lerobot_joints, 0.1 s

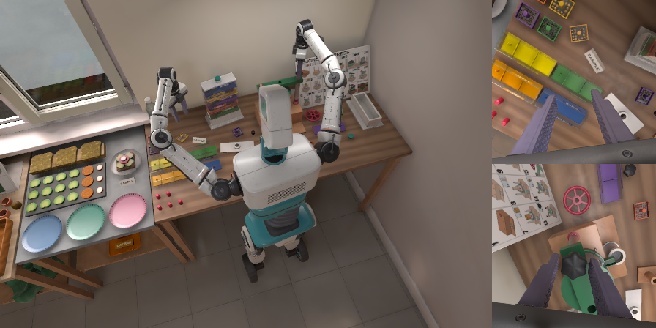R joints 130 30 -129 43 -55 105 129, 557 -368 330, 0 0 -100, -84 54 0, 45. L joints 124 35 -107 62 113 -106 -119, 538 293 308, 0 0 -100, 56 -83 0, 53. Torso joints 388. Base. Camera -533 294 1391, 52 -15 -84, -36 -93 -5
{"right_j1.pos": 129.8, "right_j2.pos": 29.8, "right_j3.pos": -128.5, "right_j4.pos": 43.0, "right_j5.pos": -55.5, "right_j6.pos": 104.6, "right_j7.pos": 128.9, "right_grip.pos": 35, "left_j1.pos": 123.8, "left_j2.pos": 35.0, "left_j3.pos": -106.6, "left_j4.pos": 62.3, "left_j5.pos": 112.6, "left_j6.pos": -105.8, "left_j7.pos": -119.4, "left_grip.pos": 41, "t1.pos": 388.1, "forward.pos": 0.0, "left.pos": 0.0, "turn_left.pos": 0.0}

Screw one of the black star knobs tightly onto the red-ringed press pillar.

{"right_j1.pos": 128.7, "right_j2.pos": 30.5, "right_j3.pos": -125.1, "right_j4.pos": 43.0, "right_j5.pos": -58.3, "right_j6.pos": 105.5, "right_j7.pos": 103.4, "right_grip.pos": 35, "left_j1.pos": 123.8, "left_j2.pos": 35.0, "left_j3.pos": -106.6, "left_j4.pos": 62.3, "left_j5.pos": 112.5, "left_j6.pos": -105.8, "left_j7.pos": -119.4, "left_grip.pos": 41, "t1.pos": 388.1, "forward.pos": -0.1, "left.pos": 0.0, "turn_left.pos": 0.0}
